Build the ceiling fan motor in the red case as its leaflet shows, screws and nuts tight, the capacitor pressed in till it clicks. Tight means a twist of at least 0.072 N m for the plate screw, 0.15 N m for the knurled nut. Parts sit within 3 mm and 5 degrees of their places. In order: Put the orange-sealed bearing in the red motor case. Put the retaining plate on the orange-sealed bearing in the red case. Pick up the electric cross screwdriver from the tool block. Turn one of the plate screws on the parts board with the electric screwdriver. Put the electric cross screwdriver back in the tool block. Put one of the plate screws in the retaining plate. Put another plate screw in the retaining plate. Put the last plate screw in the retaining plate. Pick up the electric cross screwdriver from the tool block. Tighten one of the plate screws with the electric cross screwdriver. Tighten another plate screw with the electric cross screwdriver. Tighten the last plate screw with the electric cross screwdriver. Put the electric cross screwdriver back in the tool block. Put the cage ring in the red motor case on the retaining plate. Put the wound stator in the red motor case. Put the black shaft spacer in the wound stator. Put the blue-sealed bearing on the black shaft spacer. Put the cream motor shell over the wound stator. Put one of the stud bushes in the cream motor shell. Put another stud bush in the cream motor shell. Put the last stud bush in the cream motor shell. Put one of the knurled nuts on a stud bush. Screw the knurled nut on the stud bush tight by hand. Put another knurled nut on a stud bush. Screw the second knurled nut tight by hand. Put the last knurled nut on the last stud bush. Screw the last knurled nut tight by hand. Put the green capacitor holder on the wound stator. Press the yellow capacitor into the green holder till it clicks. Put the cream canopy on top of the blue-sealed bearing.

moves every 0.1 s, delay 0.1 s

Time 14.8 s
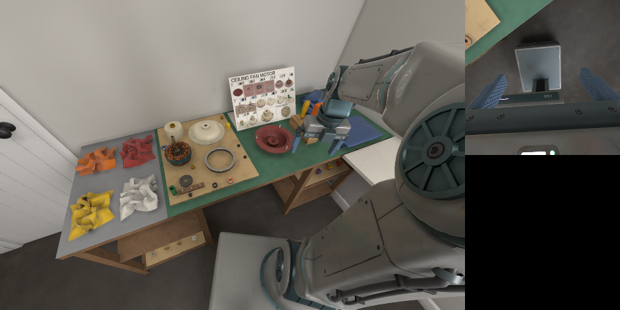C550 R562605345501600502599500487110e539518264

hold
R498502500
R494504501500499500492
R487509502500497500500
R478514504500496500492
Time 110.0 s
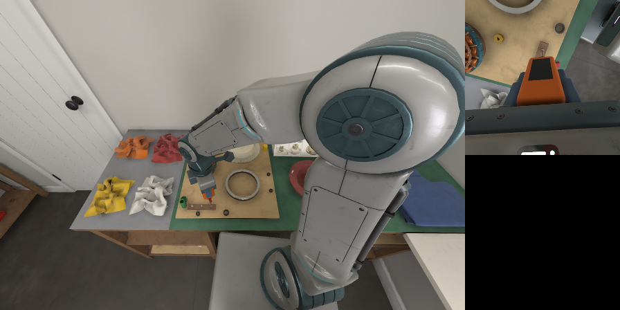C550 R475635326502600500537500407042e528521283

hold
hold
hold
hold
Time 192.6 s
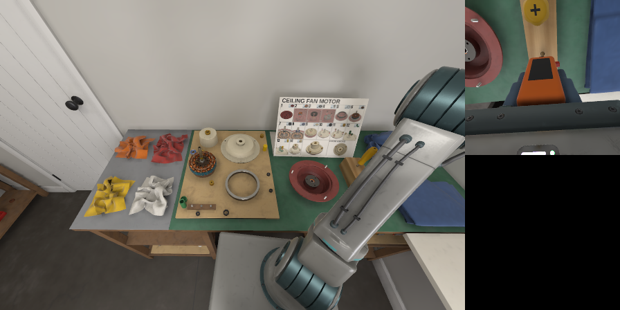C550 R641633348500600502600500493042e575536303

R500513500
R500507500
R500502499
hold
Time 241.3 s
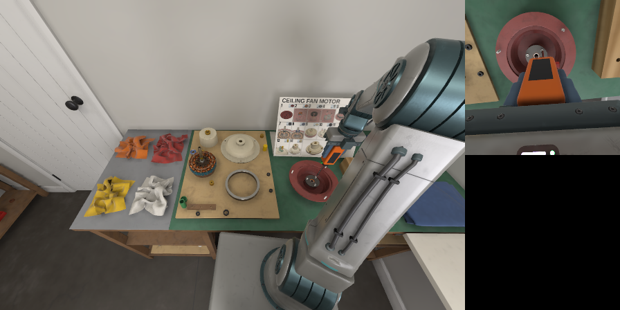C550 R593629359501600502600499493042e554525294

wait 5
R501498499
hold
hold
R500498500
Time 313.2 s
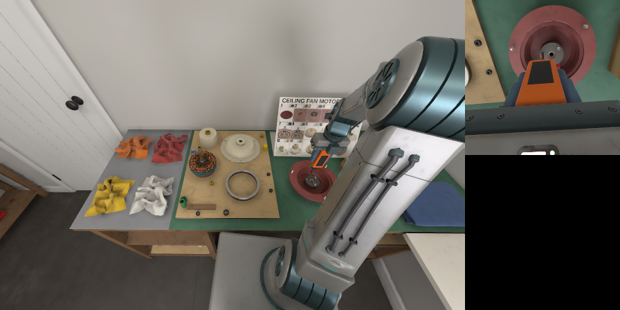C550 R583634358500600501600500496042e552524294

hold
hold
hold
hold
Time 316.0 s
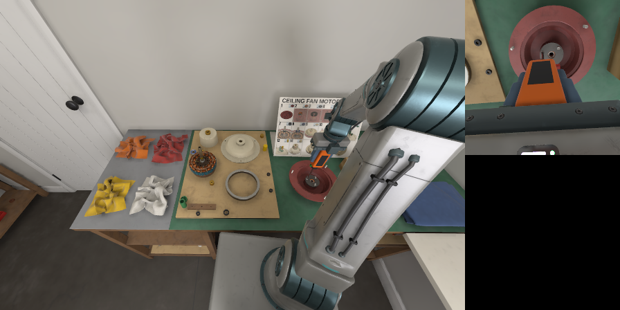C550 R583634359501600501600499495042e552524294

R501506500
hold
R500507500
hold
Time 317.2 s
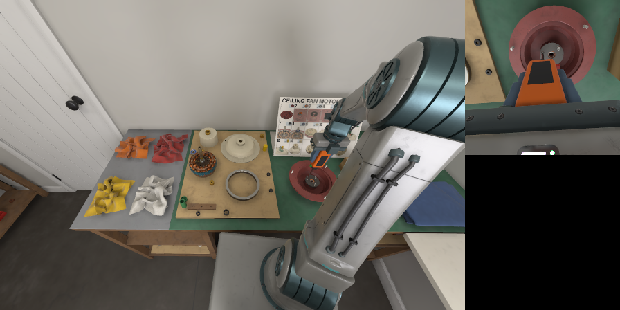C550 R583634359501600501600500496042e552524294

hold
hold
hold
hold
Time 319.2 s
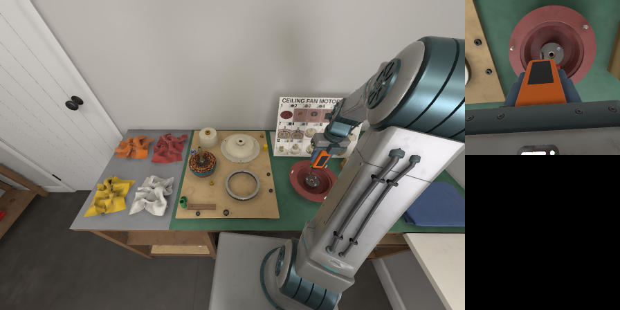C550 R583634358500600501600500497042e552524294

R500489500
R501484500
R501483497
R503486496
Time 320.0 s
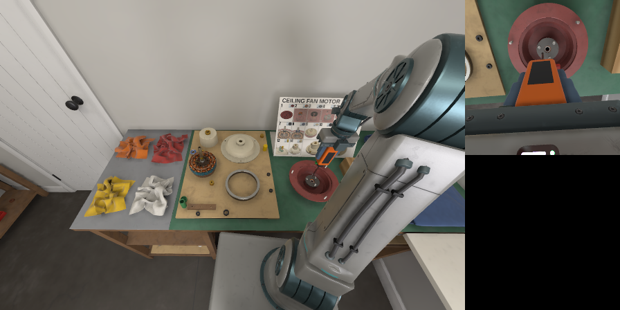C550 R586627355500600502600500496042e550522288

R509502489
R507504492
R504505496
R502505499
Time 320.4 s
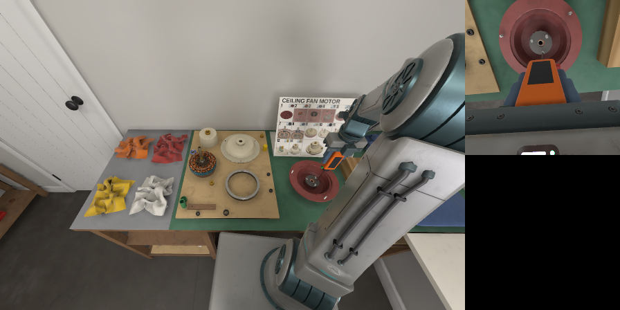C550 R590628351500600502600500495042e551522287

hold
hold
hold
R499499499
R499501498
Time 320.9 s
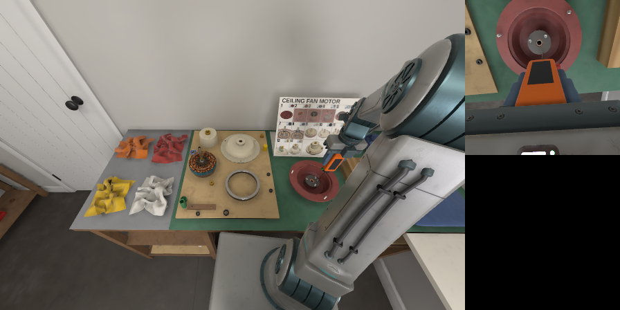C550 R590629351500600502600500495042e552522287

R498502498
R498503498
R498503499
R499503500
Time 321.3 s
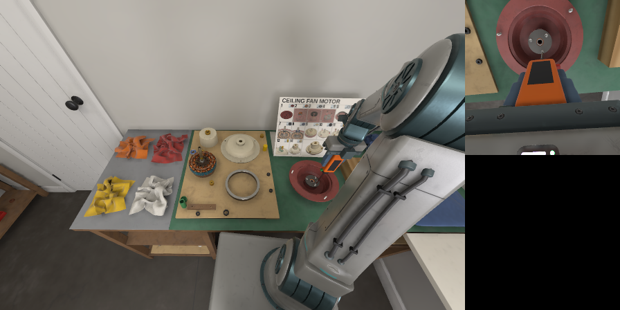C550 R589630350500600502600500495042e551522287

R500502500
R500502500
R500501499
R500501500
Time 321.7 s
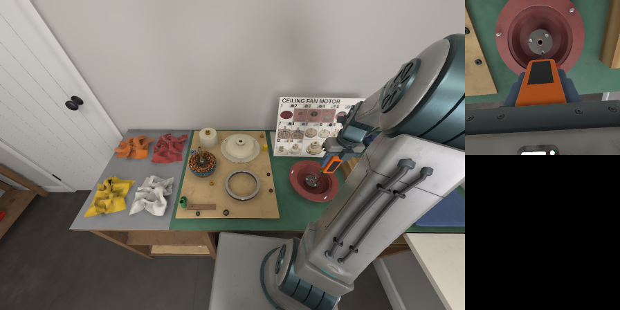C550 R589632350500600502600500495042e552522288

R500501500
hold
hold
R500500500
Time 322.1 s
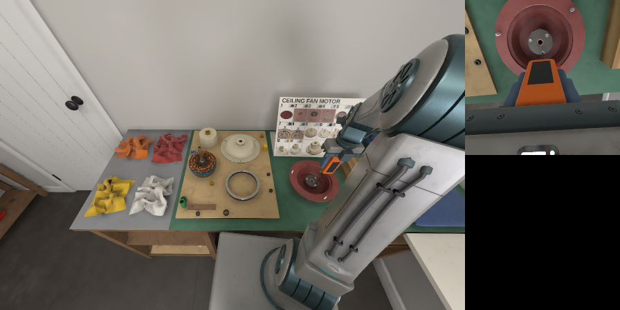C550 R589633350500600502600500495042e552523288

hold
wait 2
R501500500
R501503500
R501506500
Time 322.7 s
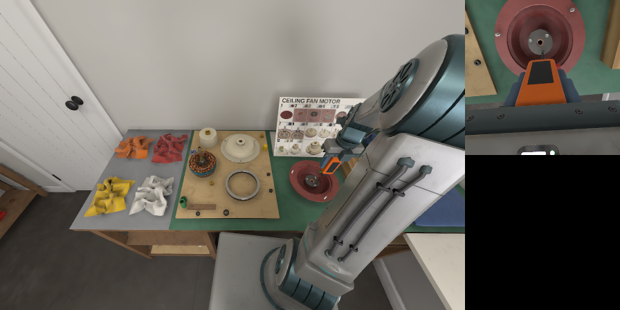C550 R589633350501600502600500495042e552523289

R500508500
R500507500
hold
R500506500
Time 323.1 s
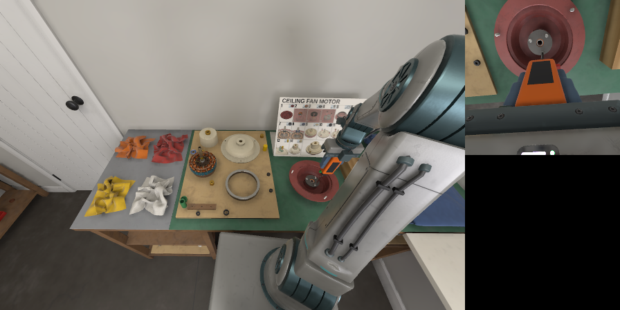C550 R590633350500600502600500495042e553523289

hold
hold
R500506500
hold
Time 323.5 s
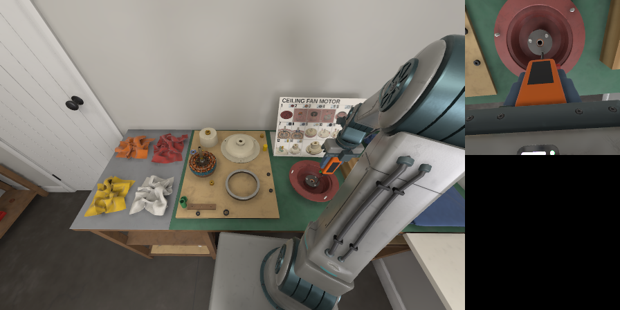C550 R590633350500600502600500495042e553523289

R500506500
hold
R500506500
hold
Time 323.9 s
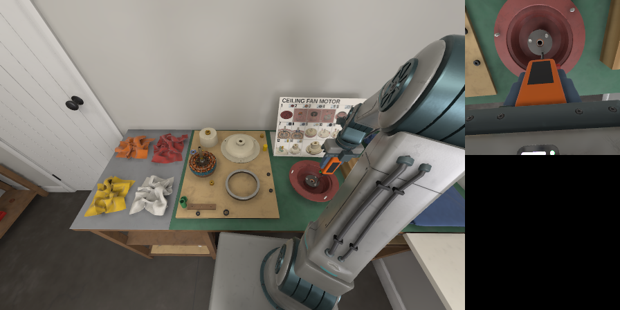C550 R590634350500600502600500495042e553523289

R500506500
hold
R500506500
hold
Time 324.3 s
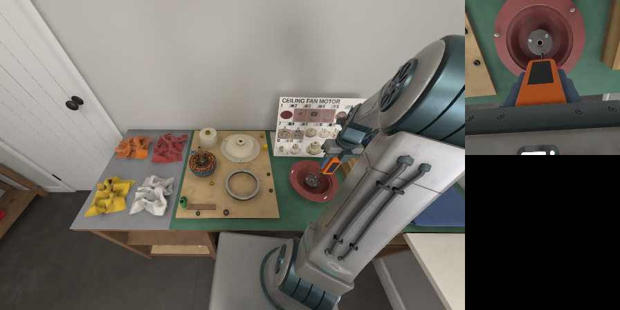C550 R590634350500600502600500495042e553523290

R500507500
hold
R500506500
hold
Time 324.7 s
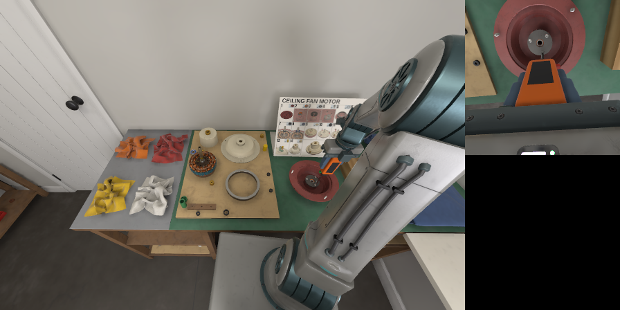C550 R590634350500600502600500495042e553523290

R500506500
hold
R500506500
hold
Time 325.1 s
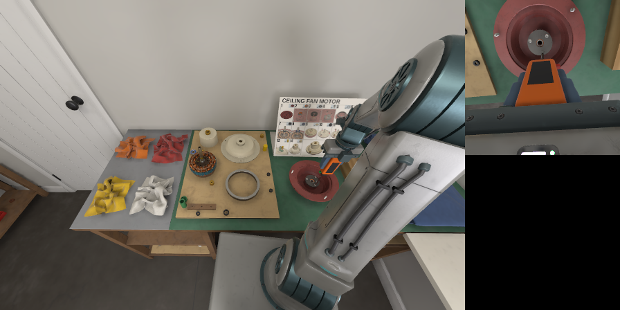C550 R590634350500600502600500495042e553523290

R500506500
hold
R500506500
hold
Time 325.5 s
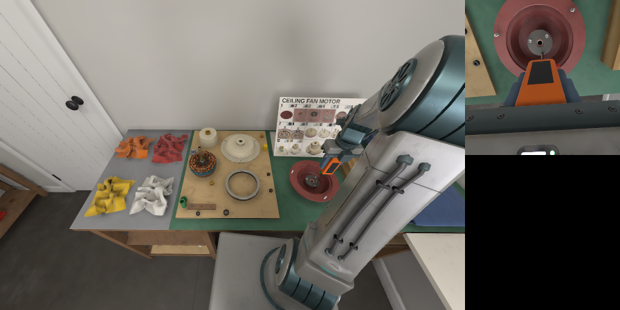C550 R590634350500600502600500495042e553523290

R500506500
hold
hold
hold
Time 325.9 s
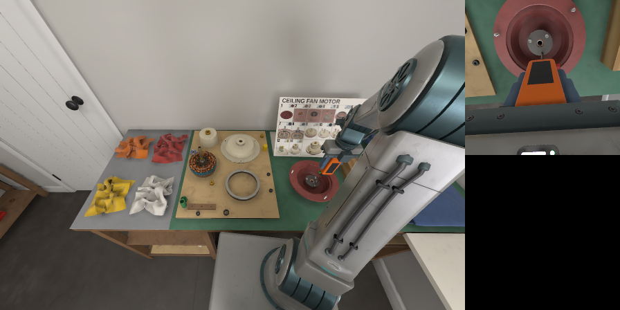C550 R590634350500600502600500496042e553523290

hold
hold
hold
hold
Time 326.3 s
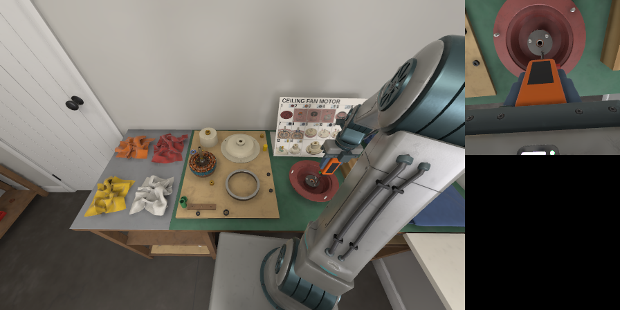C550 R590634350500600502600500496042e553523290

hold
hold
hold
R500499500
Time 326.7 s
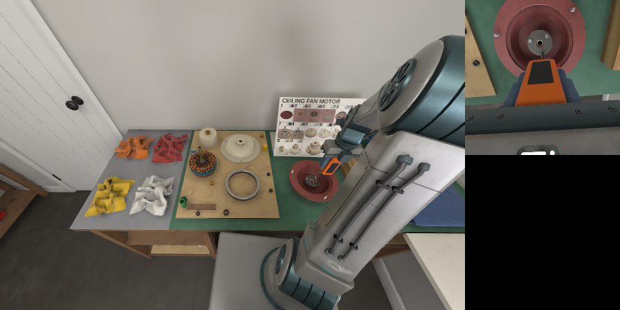C550 R590634350500600502600500495042e553523290

hold
hold
hold
hold
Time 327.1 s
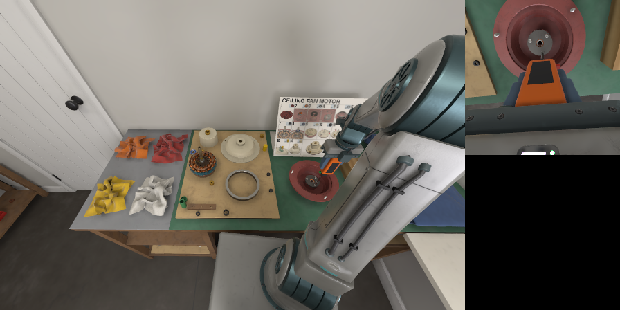C550 R590634350500600502600500495042e553523289

hold
hold
R500496500
R500490500
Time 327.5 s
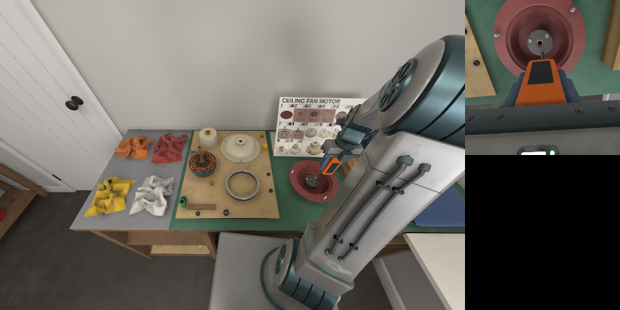C550 R590634350500600502600500495042e553523289

R500479500
R501469499
R505462498
R512462498
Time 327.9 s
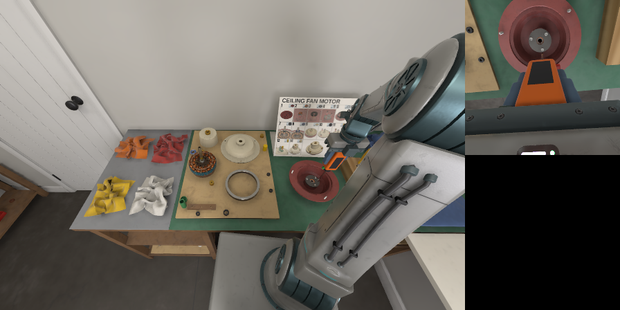C550 R590624350500600502600500495042e551521285

R525474498
R536487498500501500500
R541496500
R542499501
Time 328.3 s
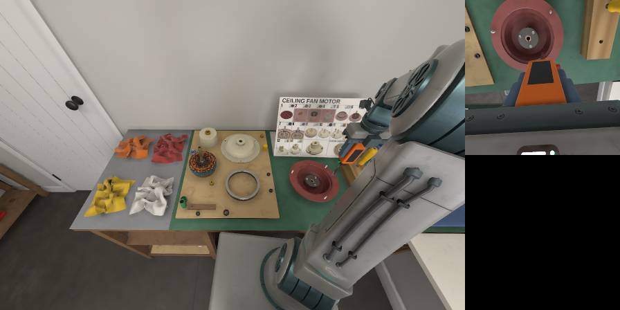C550 R601615349500600502600500494042e551521283

R543500500
R544500499
R546500499500501500500
R547500499
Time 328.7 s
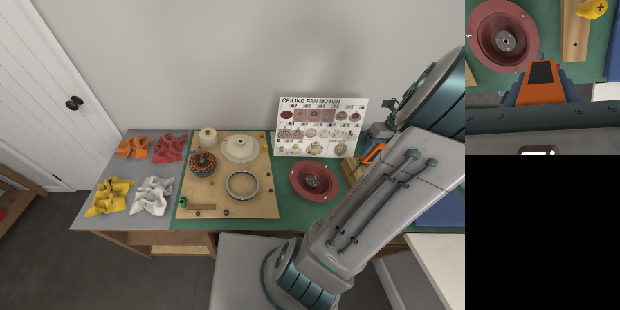C550 R620615349500600502600500494042e560525290

R545501500
R540503501500500499500
R530512501
R519520500
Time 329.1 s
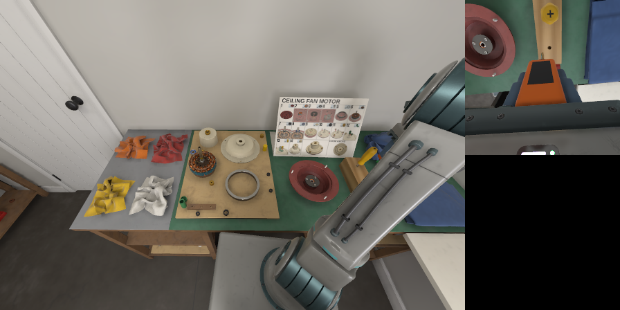C550 R638617349500600501600500494042e571531297

R509519499
R502513499
R499506499
hold
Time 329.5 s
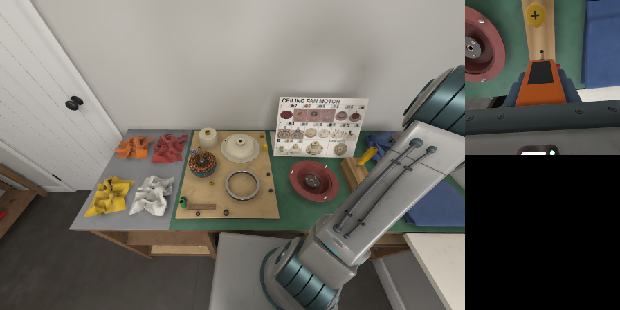C550 R642624349500600502600500494042e575534300

hold
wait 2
R499501500
R499504500
R499510500
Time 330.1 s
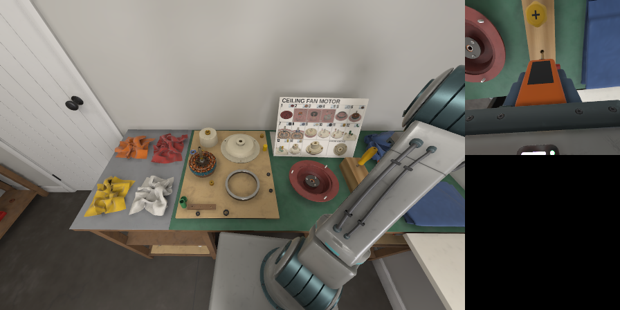C550 R641625349501600502600500494042e575534300

R500515500
R501520500
R502523500
R502522501
